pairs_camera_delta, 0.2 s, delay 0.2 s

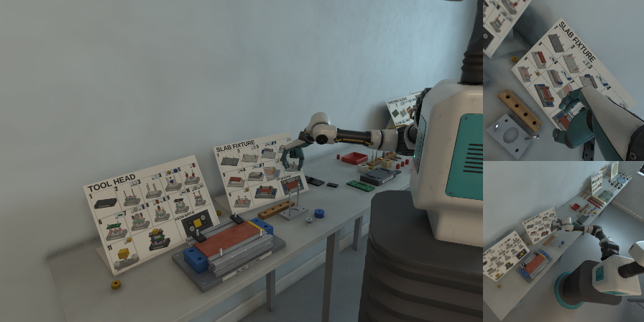R 216 23 1295, 3 93 36, -76 -21 61, 40, tips 14 19 124, 24 74 125, 6 74 125, -10 40 66, -21 39 60. Base. Camera 664, -4 -94 -35

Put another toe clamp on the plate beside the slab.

position x=-1 y=+0 z=-1 rotation rx=-0.1 ry=+0.0 rz=+0.1 grip=+1 thumb thumb_x=+0 thumb_y=+0 thumb_z=+0 index index_x=+0 index_y=+0 index_z=+0 middle middle_x=+1 middle_y=+1 middle_z=+0 ring ring_x=+0 ring_y=+0 ring_z=+0 little little_x=+0 little_y=+0 little_z=+0 | base forward=-39 left=-22 turn_left=+0.0
